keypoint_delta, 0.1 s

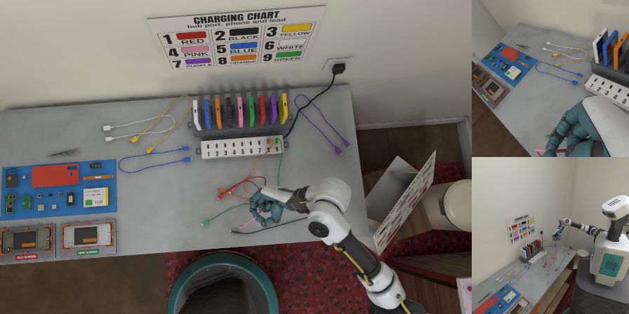R 41 944 -2, -51 58 -64, -53 37 76, 0, tips 19 39 106, 19 51 107, 7 45 63, -10 43 56, -22 42 51. Base. Camera 2091, -1 99 17, 100 1 0

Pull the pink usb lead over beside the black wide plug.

R514519498505516510495510517t501512494i503488492m500499501r500500500l500500500 B500500500
